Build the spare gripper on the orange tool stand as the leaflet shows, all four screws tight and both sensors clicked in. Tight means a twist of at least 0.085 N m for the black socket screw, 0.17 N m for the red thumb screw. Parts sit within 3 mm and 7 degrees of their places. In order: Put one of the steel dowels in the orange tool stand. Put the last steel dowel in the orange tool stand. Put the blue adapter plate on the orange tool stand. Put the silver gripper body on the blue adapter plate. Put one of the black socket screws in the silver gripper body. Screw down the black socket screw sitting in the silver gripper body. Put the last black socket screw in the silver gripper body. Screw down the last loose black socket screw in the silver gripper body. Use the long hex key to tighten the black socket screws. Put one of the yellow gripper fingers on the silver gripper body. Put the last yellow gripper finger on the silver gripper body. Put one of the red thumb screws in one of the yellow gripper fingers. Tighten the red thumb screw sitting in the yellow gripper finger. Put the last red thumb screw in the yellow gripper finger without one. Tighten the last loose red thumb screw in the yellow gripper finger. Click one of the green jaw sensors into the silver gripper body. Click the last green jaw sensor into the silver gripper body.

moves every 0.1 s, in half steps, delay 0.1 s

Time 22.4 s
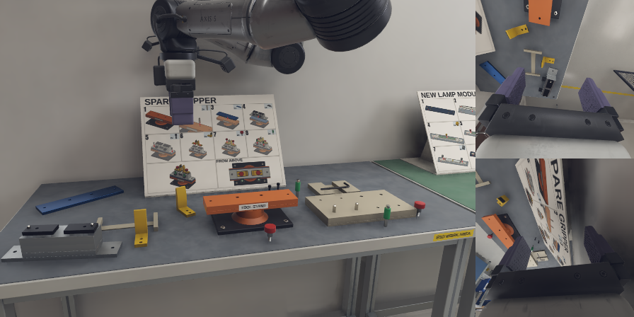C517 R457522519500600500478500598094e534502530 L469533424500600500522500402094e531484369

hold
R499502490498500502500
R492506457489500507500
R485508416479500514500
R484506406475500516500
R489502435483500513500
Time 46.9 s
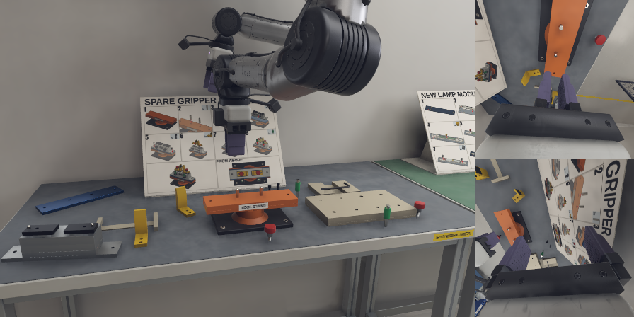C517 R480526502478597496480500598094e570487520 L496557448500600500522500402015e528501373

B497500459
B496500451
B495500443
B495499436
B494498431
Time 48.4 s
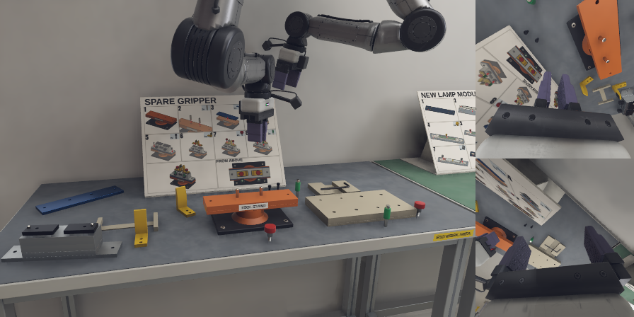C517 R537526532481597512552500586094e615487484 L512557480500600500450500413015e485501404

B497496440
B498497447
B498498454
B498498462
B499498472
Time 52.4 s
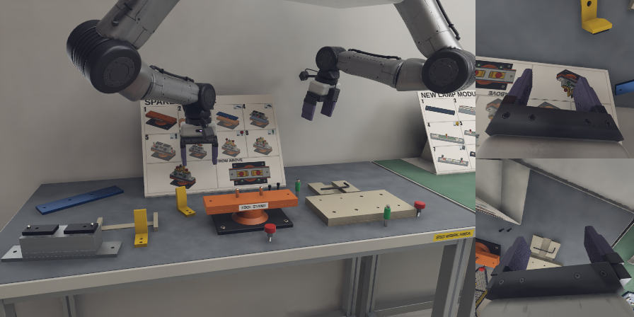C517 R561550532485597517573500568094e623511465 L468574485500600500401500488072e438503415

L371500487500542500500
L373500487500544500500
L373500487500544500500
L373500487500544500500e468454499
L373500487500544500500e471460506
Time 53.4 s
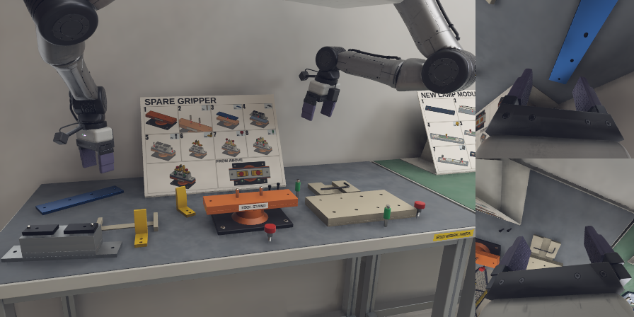C517 R561550532485597517573500568094e623511465 L400577478501600500422500562072e421482415

L450556496500518500500
L478556500500510500500
L496548500
L502532500
L502516500
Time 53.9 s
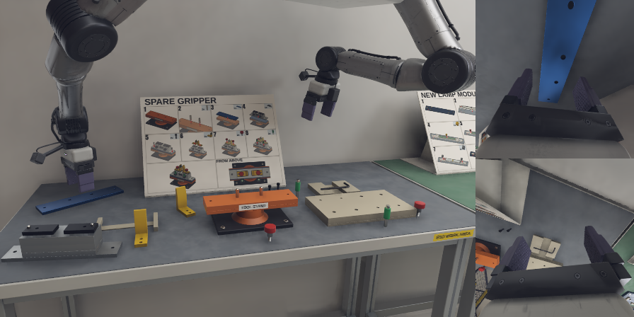C517 R561550532485597517573500568094e623511465 L390590477501600500430501571072e425489426

L500506500
hold
hold
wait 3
L500500502
hold
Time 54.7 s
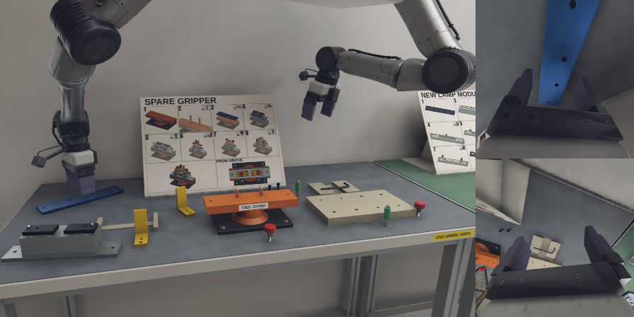C517 R561550532485597517573500568094e623511465 L390591477500600500430500571072e426491427

hold
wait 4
L500506500
L498512500
L498522500
L500530500
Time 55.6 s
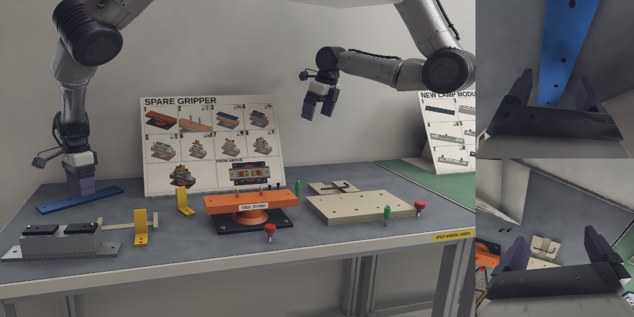C517 R561550532485597517573500568094e623511465 L390592477500600500430500571072e427492429

L502530500
L500522500
L498510500
L498504502
hold
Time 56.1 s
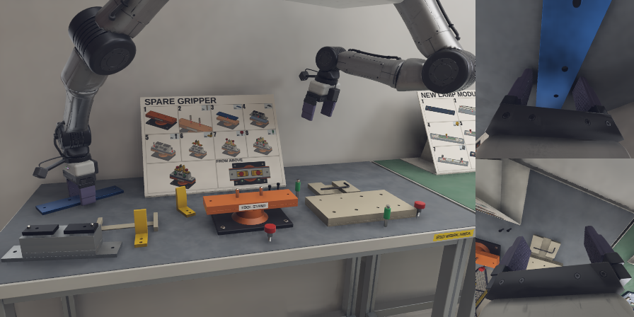C517 R561550532485597517573500568094e623511465 L390598477500600500430500571072e431496434

L500502500500502500460
L500500500500502500460
L500500500500500500460
L500500500500498500460
L500500500500500500460
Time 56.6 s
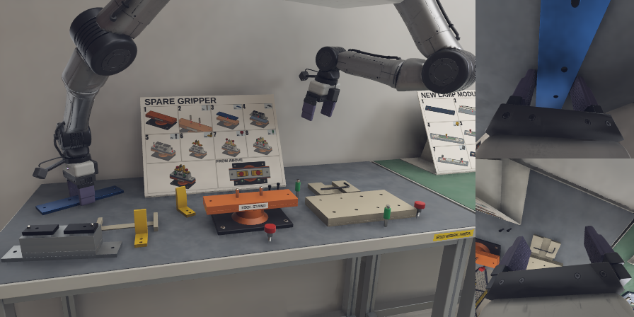C517 R561550532485597517573500568094e623511465 L390599477500600500430500572058e431496435

L500500500500500500490
L500500500500500500490
L500500500500500500490
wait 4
L500494500
L500486500
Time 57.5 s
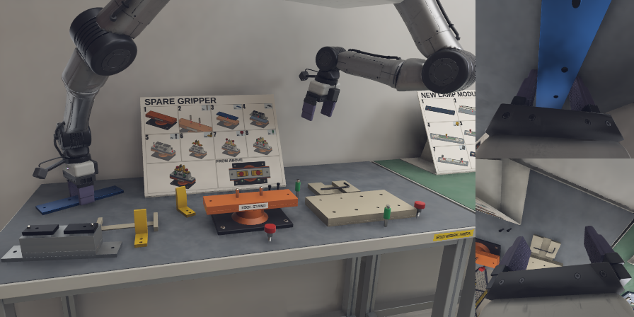C517 R561550532485597517573500568094e623511465 L390599477500600500430500572056e431496435

L498466500
L498446500e466460455
L498424500e458446446
L504410498e459442438
L521408494500502498500e466442433
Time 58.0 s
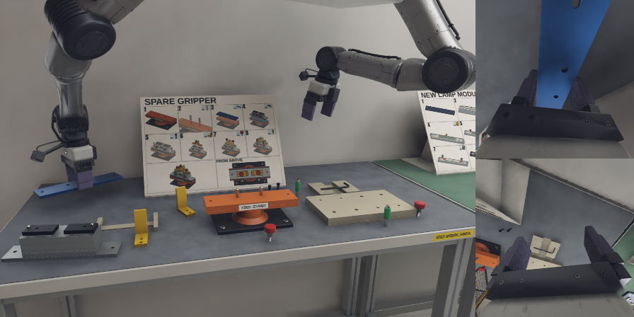C517 R561550532485597517573500568094e623511465 L390585477500600500430500571056e424488426

L541414489500506498500e474446432
L570430482500510500500e484454430
L594446476500512500500e491464435
L611468471500514498500
L617482470500516498500
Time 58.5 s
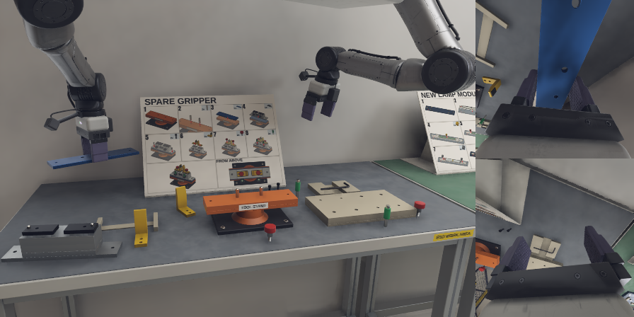C517 R561550532485597517573500568094e623511465 L407567472499600500436500577056e418475407

L623492468500518498500
L625498468500518500500
L623500468500516500500
L623500468500516498500
L623500468500516498500
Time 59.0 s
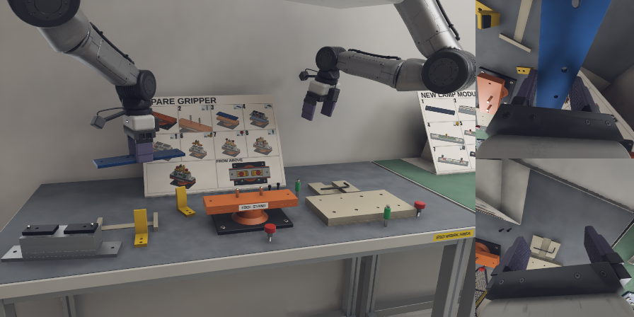C517 R561550532485597517573500568094e623511465 L440565464499600500448499586056e421475398

L625500468500518500500
L625500470500518500500
L623500468500516500500e523540508
L621500468498516500500
L621500468498516500500
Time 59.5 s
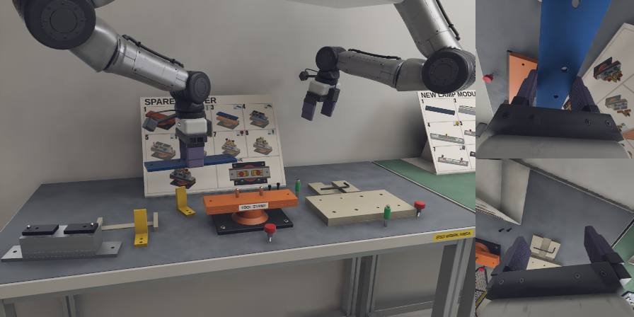C517 R561550532485597517573500568094e623511465 L473566455499600500462499593056e427484396

L621506470500516498500
L615512470500516498500
L594524476500514500500
L568536482500510500500
L539542489
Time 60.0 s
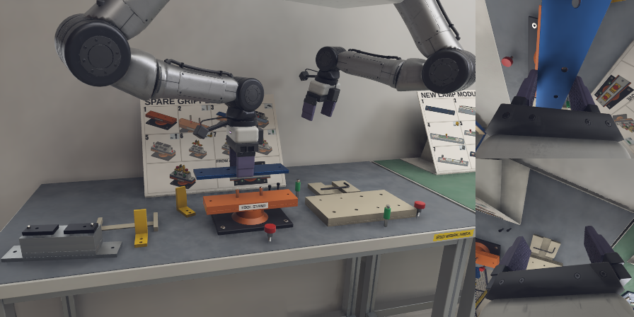C517 R561550532485597517573500568094e623511465 L502570448499600500476500597056e439500400

L516538495
L504524500500502500500
L500510500
hold
L498500500
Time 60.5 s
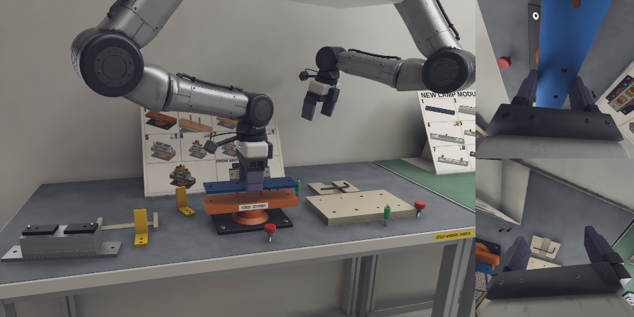C517 R561550532485597517573500568094e623511465 L505577447500600500478500597056e443504401

hold
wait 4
L500500498
L500502498
L500504498500498500500
L502504498
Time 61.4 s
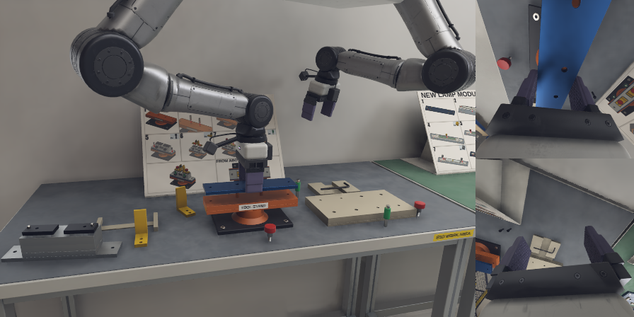C517 R561550532485597517573500568094e623511465 L505578447499600500477500597056e443504401

L502506498
L500510500
L500514500
L500516500
L500518500
